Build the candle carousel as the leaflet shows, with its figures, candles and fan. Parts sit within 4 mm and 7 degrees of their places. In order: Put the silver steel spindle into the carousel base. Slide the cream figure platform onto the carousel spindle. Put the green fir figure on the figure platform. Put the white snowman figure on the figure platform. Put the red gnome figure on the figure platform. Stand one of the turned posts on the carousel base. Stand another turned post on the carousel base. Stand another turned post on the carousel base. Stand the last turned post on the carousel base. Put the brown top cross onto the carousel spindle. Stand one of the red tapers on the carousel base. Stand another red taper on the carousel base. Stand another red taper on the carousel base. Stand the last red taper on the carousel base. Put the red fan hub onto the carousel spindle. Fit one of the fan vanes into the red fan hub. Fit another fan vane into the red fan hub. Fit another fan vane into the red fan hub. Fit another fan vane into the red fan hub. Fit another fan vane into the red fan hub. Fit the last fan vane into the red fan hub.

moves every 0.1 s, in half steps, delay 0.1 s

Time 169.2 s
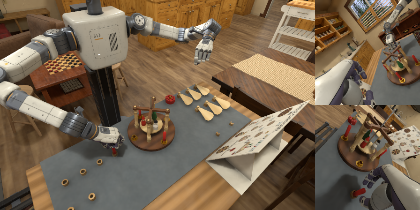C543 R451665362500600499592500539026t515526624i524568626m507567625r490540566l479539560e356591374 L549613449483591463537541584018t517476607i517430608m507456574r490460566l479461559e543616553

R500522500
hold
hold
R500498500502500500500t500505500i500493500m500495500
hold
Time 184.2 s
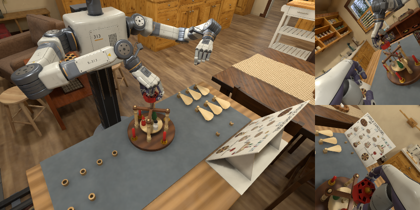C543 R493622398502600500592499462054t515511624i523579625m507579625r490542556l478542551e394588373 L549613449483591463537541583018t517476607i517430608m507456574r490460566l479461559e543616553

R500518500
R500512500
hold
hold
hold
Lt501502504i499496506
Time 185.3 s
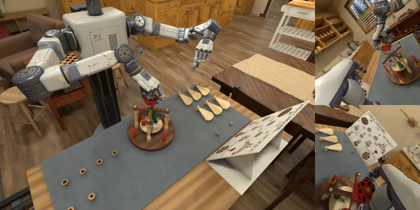C543 R493625398502600500592499462054t515511624i523579625m507579625r490542556l478542551e394590373 L549613449483591463537541583060t517502624i515399624m507456574r490460566l479461559e543616553

Lt498506499i500498500
hold
hold
Rt501508499i500496499m500496499 Lt500487501i500516502
Rt500501500i500499500m500499500 Lt500489501i500511501
Rt500498500i500502500m500502500 Lt500486501i500513501
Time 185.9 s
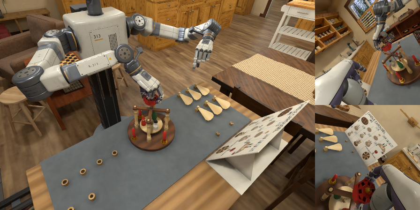C543 R493625398502600500592499462054t515510624i524579625m507579625r490542556l478542551e394590373 L549613449483591463537541583060t515505624i516404626m507456574r490460566l479461559e543616553

Rt500497500i500504500m500504500 Lt500489500i500511500
Rt500493500i500509500m500510500r500499501l500499501 Lt500488500i500513500
Ri500509500r500497503l500500503 Lt500488500i500511500
Rt500497500i500506500r500499506l500499504 Lt500489500i500511500
Rm500501500r500499505l501498506 Lt500490500i500512500
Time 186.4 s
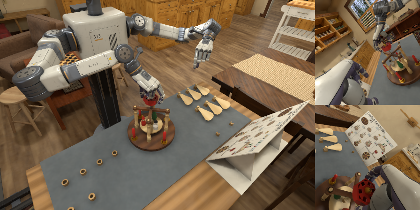C543 R493625398502600500592499462071t515503624i524589625m507589626r490540558l478542553e394590373 L549613449483591463537541583033t515487625i516421626m507456574r490460566l479461559e543616553

Lt500491500i500511500
Rr500500502l500499502 Lt500491500i500505500
Rr500500502l500500502 Lt500500499i500503499
Rr500500502 Lt500495498i500508498m500500498r500499498l500500498
Rr500500502 Lt499500500i500501500m500500501r500499500l500501500
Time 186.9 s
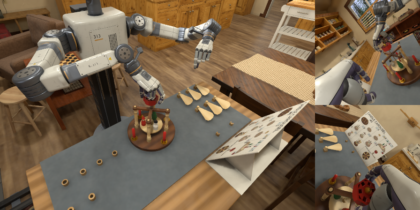C543 R493625398502600500592499462071t515504624i524589625m507589626r490540564l478540558e394590373 L549613449483591463537541583017t515477624i516433625m507456574r490460566l479461559e543616553

Rr500500502 Lt500495500i500503500m500501500r500500499l500500499
Rl501499501 Lt500494499i500503499m500500497r500500497l501499498
Lt500499500i499499500m499500501r500500501l501500501
R500492500 L502502500500498500500t500500501r500500502
R500470498 L506508501502490502500t500502501m500500502r500500502l500500502
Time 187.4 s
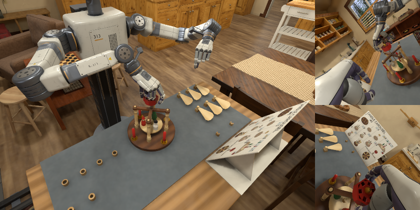C543 R493625398502600500592499462071t515504624i524589625m507589626r490540566l479539560e394590373 L549613449483591463537541584010t515472624i515436624m506456573r490460564l479461558e543616553

R495454497500500498500 L511514504503480504500m500500501r500500501
R482454491499496496500e477478497 L514520507505470503500
R465464479499492494500e449488492 L518522507505464505500
R443478463500486490500t500501500e416504491 L518522507505462505500
R424492450500482488500e386518493 L517524505505462505500
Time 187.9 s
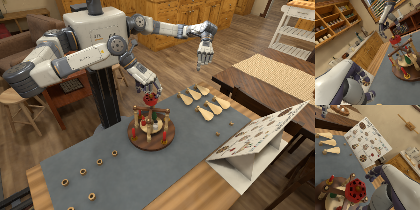C543 R488615395505600500594495465071t515504624i524589625m507589626r490540566l479539560e389586372 L553618450489592463515539591012t515473624i515434625m506457575r490460566l479461560e541612560

R413498442499478486500 L517524505505462505500
R410498441499478484500 L519524504505462505500
R410498441499478484500 L520524506505462505500
R410496439497476484500 L520526506505460505500
R412496440497476484500 L520524506505462505500
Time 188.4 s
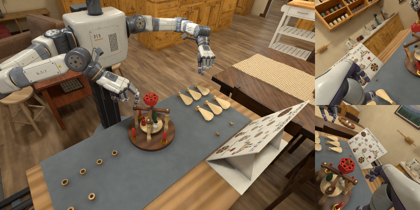C543 R466615380519598501597482484070t515504624i524589625m507589626r490540566l479539560e357592374 L558624451497594465481534592012t515473624i515434625m506457575r490460566l479461560e539603569

R410498439499478484500 L522526506505462505500
R412500438499478484500 L519524504505462505500
R412498438497476484500 L519524504507460505500
R412498440497476484500 L521524504507460505500
R419498445497478484500 L522524506505462505500
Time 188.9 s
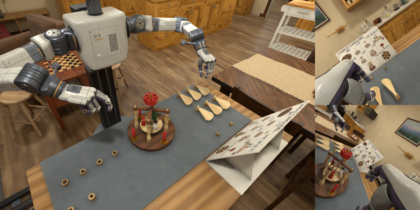C543 R443613365533594504594467505070t515504624i524589625m507589626r490540566l479539560e332595385 L564631453504595470449528581012t515473624i515434625m506457575r490460566l479461560e539603569

R434500454498482488500 L522526506505462505500
R455500468498486492500 L522526506505462505500
R478500484 L521526504507462505500
L521524504507462505500
R502500502500500500500 L521524504507462505500
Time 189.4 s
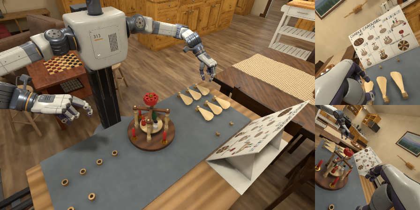C543 R431613356540591507590459516070t515504624i524589625m507589626r490540566l479539560e324595391 L569637454509597477423521560012t515473624i515434625m506457575r490460566l479461560e539613563

L520524506505462505500
L519524504505462505500
L519526504507462505500
R500500500 L521526504507460505500
L521524504505462505500
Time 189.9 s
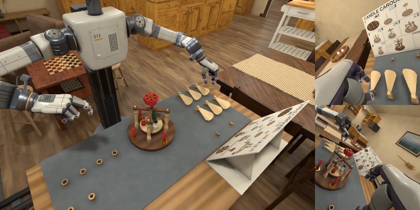C543 R431613356540591507590459516070t515504624i524589625m507589626r490540566l479539560e324595391 L575644456510598485406515531012t515473624i515434625m506457575r490460566l479461560e540623553

L521524504505462505500
L522524506507462505500
L521526504507462507500
L521524504505462505500
L521526504505462505500
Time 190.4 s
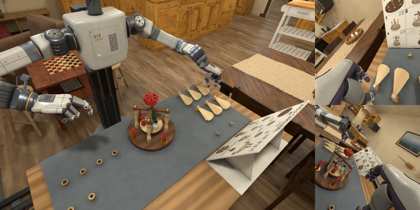C543 R431613356540591507590459516070t515504624i524589625m507589626r490540566l479539560e324595391 L581650458509599493400509497012t515473624i515434625m506457575r490460566l479461560e540630540

L522526506507462505500
L522524506507462505500
L521524504505462505500
L523524503505462505500
L524524505505464505500
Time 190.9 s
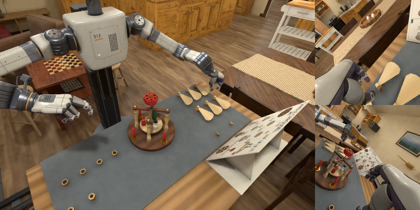C543 R431613356540591507590459516070t515504624i524589625m507589626r490540566l479539560e324595391 L586657459505600501407505463012t515473624i515434625m506457575r490460566l479461560e540633528

L521524504505464505500e506490460
Re498494500 L519524504505464505500e516472468
L517518505505470503500e520462478
L513512505504480501500e516468487
L507506503502490502500e509480494
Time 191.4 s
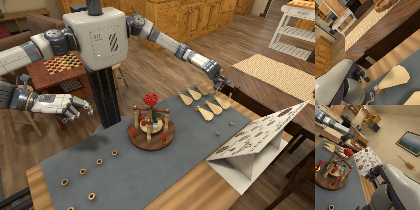C543 R431613356540591507590459516070t515504624i524589625m507589626r490540566l479539560e324594391 L591663460500600506422504438012t515473624i515434625m506457575r490460566l479461560e542630519

hold
hold
hold
L500520500
L500540502
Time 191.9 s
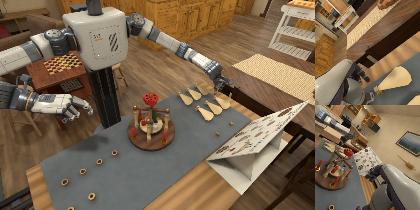C543 R431613356540591507590459516070t515504624i524589625m507589626r490540566l479539560e324594391 L592663461499600507424504436012t515473624i515434625m506457575r490460566l479461560e543627518

L498552502
L498548502502500500500
L498530500
L500512500
hold
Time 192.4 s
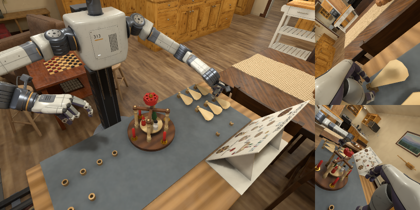C543 R431613356540591507590459516070t515504624i524589625m507589626r490540566l479539560e324594391 L591674461499600508424504436012t515473624i515434625m506457575r490460566l479461560e541631518

Lt500495500i500504500
hold
Lt500495500
Lt500496500i501504500
Lt500496500
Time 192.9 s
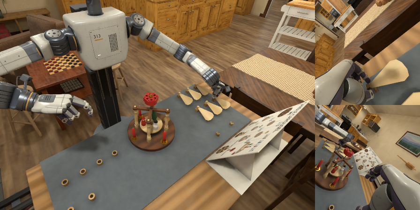C543 R431613356540591507590459516070t515504624i524589625m507589626r490540566l479539560e324594391 L591674461499600508424504436005t515468624i515438625m506457575r490460566l479461560e541631518

Lt500496500i501504500
Lt500496500i500504500
Lt500499500i499500500
Lt500495498i500504498m500500499r500500499l500500499
L500500500t501490497i502509497m500500497r500500497l500500497
